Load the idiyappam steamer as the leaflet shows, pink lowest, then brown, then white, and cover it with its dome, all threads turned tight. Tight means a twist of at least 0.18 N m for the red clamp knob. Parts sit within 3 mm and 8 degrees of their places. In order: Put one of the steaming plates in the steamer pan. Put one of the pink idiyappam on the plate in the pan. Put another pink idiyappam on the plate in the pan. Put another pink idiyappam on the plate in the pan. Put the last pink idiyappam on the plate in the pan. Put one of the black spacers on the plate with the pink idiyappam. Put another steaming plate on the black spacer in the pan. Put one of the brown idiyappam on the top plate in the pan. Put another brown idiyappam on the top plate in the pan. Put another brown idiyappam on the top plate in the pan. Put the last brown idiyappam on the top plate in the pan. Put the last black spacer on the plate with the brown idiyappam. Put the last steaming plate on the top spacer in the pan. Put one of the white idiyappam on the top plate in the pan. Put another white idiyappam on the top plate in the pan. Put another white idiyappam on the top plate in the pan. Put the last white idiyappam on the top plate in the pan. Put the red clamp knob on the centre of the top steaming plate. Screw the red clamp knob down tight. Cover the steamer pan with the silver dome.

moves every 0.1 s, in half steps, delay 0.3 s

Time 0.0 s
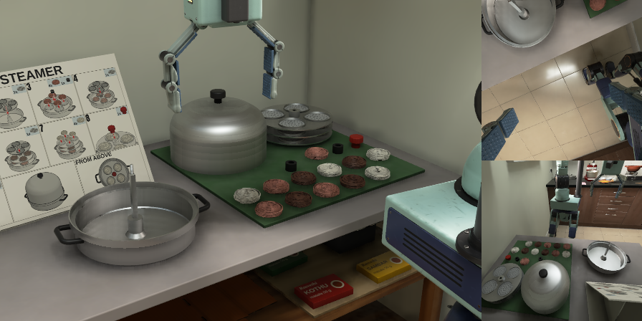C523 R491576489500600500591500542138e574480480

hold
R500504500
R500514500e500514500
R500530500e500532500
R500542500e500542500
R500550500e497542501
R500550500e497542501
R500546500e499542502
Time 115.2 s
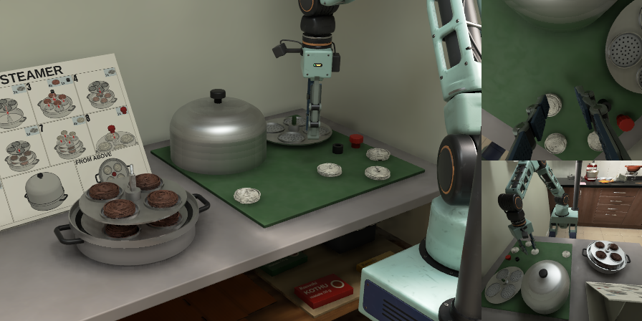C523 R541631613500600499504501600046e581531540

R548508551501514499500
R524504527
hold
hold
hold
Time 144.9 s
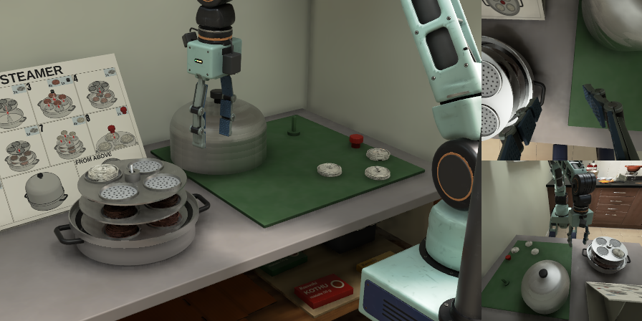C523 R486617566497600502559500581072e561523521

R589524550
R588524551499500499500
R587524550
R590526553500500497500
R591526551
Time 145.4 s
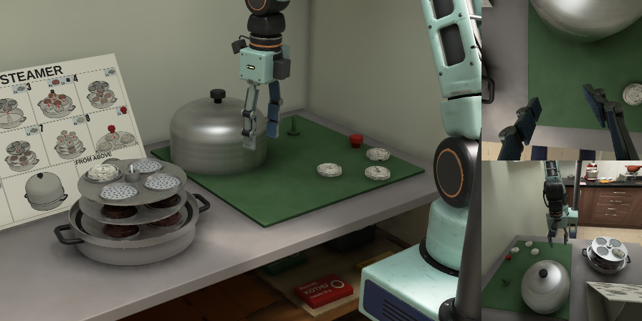C523 R511624579498600501559500581072e572521523

R589526550
R585524549
R573520541500500497500
R557516532
R531508519
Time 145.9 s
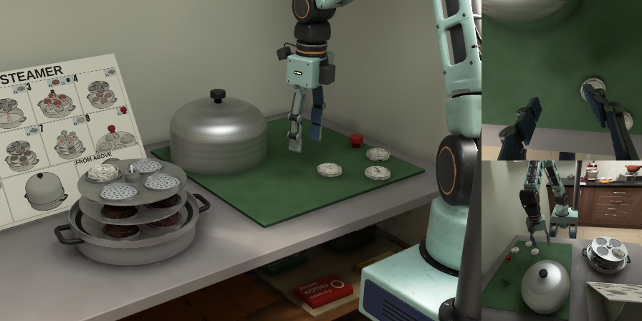C523 R535630593499600500559500581072e580522527

R510502506
hold
hold
R500528500
R501556501
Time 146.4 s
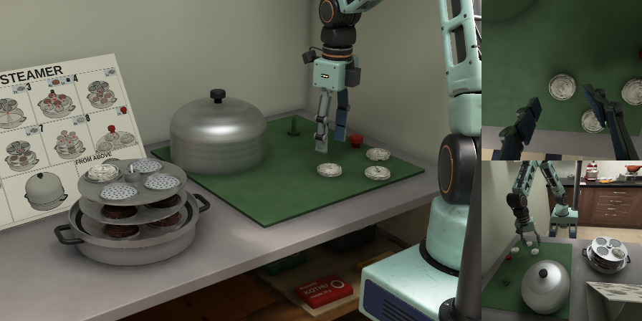C523 R548634600499600500558500581072e583524530

R501562501
R501548499
R499532499e504512517
R500520500
R500510500
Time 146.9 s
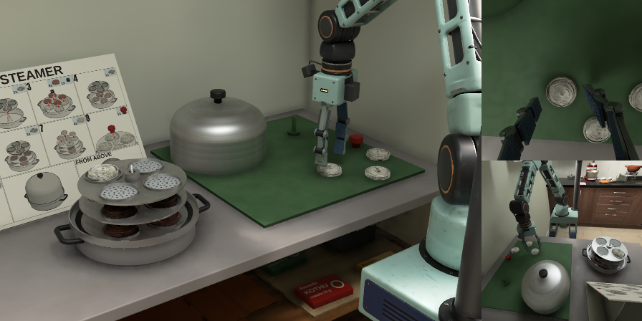C523 R548642600500600500559500581072e583527534

hold
hold
R500500500500500500479
hold
hold
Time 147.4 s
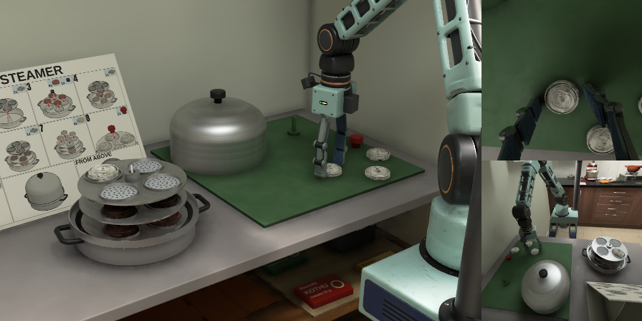C523 R548648600500600500558500581072e583528537

hold
hold
hold
hold
hold
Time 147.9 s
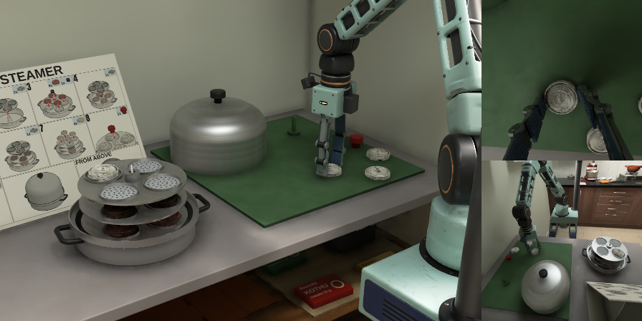C523 R548648600500600500558500581054e583528537

R499472499
R494444495
R472432475
R445440454
R428452439
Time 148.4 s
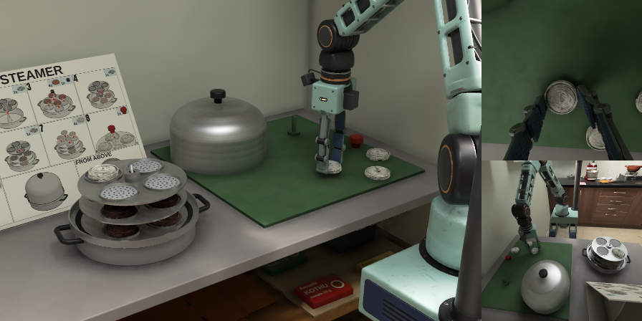C523 R548644600500600500558500581053e583528536

R422464434
R418468433
R417470431
R418470430
R418468430
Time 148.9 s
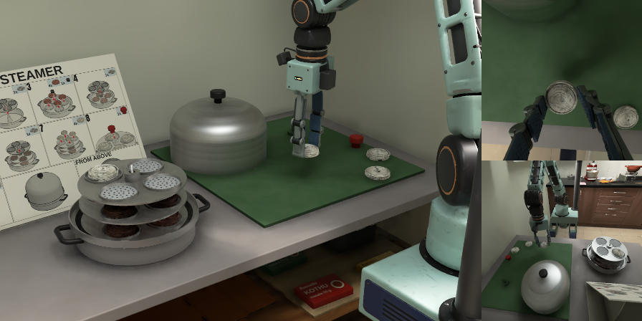C523 R531630586500600501559499581053e579521524

R418468430
R418470433
R418470433
R418470430
R418472430497500500500e473508500
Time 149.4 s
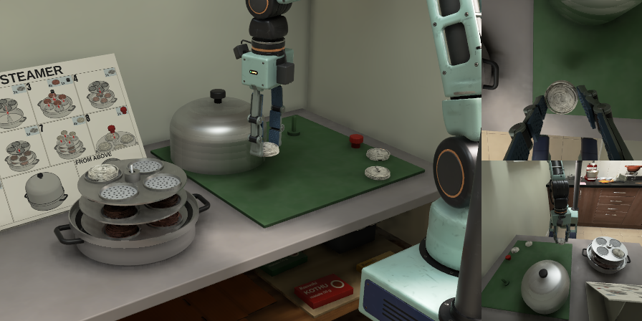C523 R508622567500600501559499581053e572518516

R417472431e469510505
R418476433e463512502
R416480428e456514501
R416484428
R419486431
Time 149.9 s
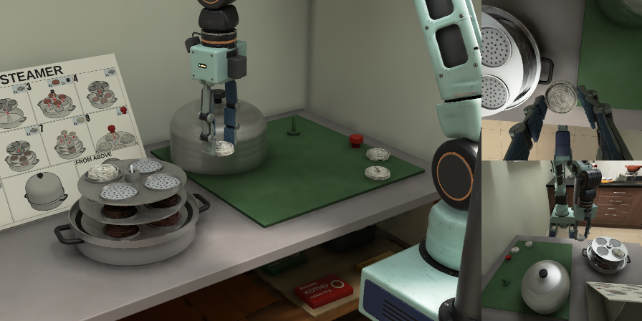C523 R486614548500600500559500581053e563519514

R430494440
R448502456
R472504478
hold
R500500500
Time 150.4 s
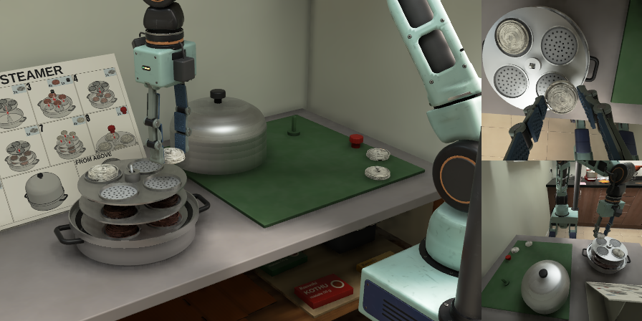C523 R465611531501600500559500581053e550524514

hold
R500504500
R500522500
R501542499
R501542499
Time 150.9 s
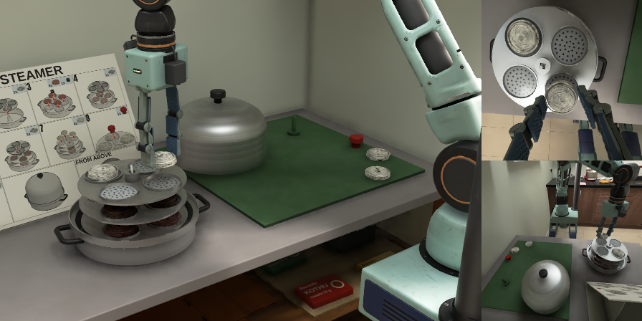C523 R462611529500600500559500581053e547525514

R500528500
R500518500
R500512500
hold
R500500500500500500515
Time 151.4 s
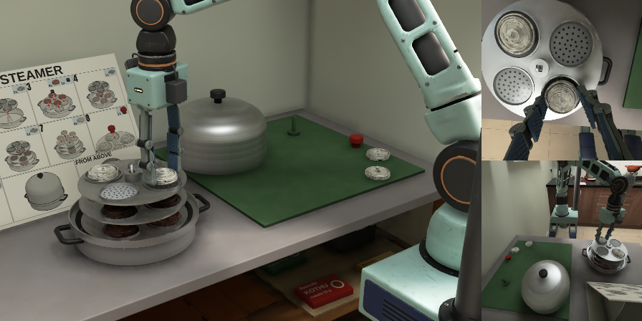C523 R462620529500600500559500581053e546526515

R500500500
hold
hold
hold
hold
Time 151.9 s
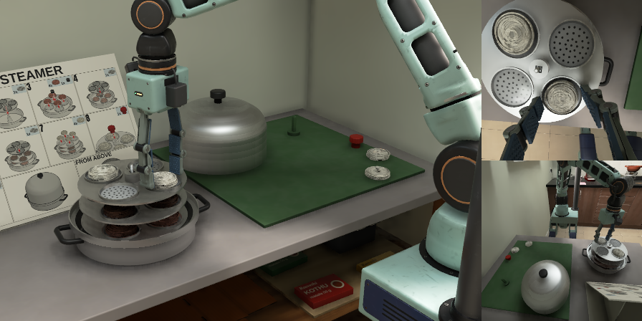C523 R462621529500600500559500581068e546527515

R501474501
R509450505500500500504
R536450516
R567470530
R586492542
R592510544
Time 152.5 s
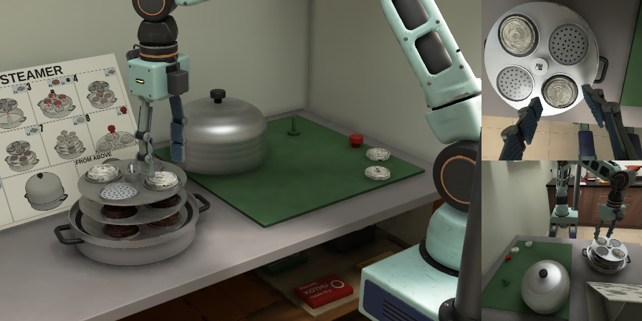C523 R464614529500600500559500581070e547525514

R596518545
R595518544
R595518544
R595520544
R592518544501500499500
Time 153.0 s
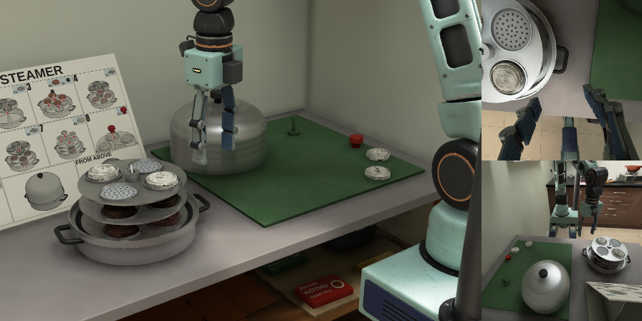C523 R488614540499600500559501581072e564517509

R593520545
R594520548
R590520553
R590520556
R586518557
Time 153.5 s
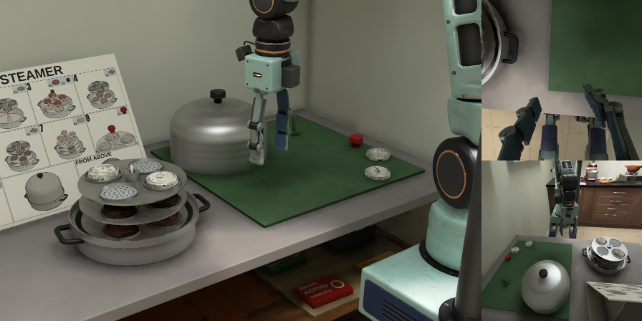C523 R514620552499600500559500581072e574513502

R583518560
R583520563e520506529
R585520564
R582520565
R582520565
